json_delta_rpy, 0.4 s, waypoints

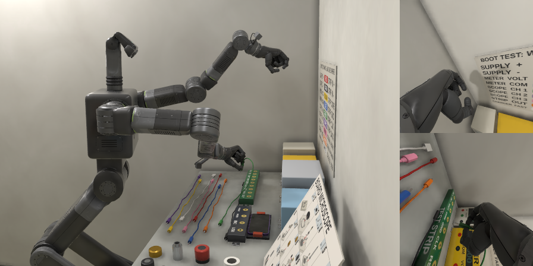R 539 31 849, 74 -11 -66, 35 91 23, 0, tips 18 36 106, 18 58 107, 6 45 62, -10 43 56, -22 42 50. L 717 58 1255, 39 -16 -91, -88 -34 -32, 8, tips 17 -30 106, 18 -64 108, 7 -44 75, -10 -40 66, -21 -39 60. Base. Camera 246 -1486 1339, 7 98 -21, 100 -8 -5

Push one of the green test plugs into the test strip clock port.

{"right": {"position": {"x": 14.7, "y": -28.0, "z": -2.4}, "rotation": {"roll": -11.7, "pitch": -8.8, "yaw": 10.7}, "grip": 0.01, "thumb": {"thumb_x": 0.1, "thumb_y": 6.4, "thumb_z": -3.2}, "index": {"index_x": 1.0, "index_y": -5.9, "index_z": -3.2}, "middle": {"middle_x": 0.0, "middle_y": 0.0, "middle_z": -0.1}, "ring": {"ring_x": -0.1, "ring_y": 0.2, "ring_z": -0.2}, "little": {"little_x": 0.4, "little_y": 0.0, "little_z": -0.1}}, "left": {"position": {"x": -0.6, "y": 0.2, "z": 0.4}, "thumb": {"thumb_x": 0.0, "thumb_y": 0.1, "thumb_z": 0.0}, "index": {"index_x": 0.0, "index_y": -0.1, "index_z": 0.1}, "middle": {"middle_x": 0.0, "middle_y": 0.0, "middle_z": 0.1}, "ring": {"ring_x": -0.1, "ring_y": -0.1, "ring_z": 0.2}, "little": {"little_x": 0.2, "little_y": 0.0, "little_z": 0.3}}, "base": {"forward": 0.2, "left": 0.0, "turn_left": 0.0}}
